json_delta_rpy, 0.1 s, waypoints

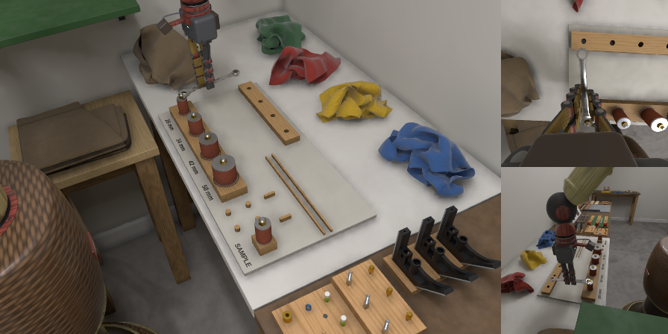R 587 250 99, 0 0 -100, 9 -100 0, 13. Base. Camera 310 -681 705, 27 67 -69, 90 -43 -7

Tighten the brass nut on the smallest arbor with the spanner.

{"arm": {"position": {"x": -5.9, "y": -2.4, "z": 0.4}, "rotation": {"roll": 0.0, "pitch": 0.1, "yaw": 0.0}, "grip": 0.00}, "base": {"forward": -0.3, "left": 0.0, "turn_left": 0.0}}
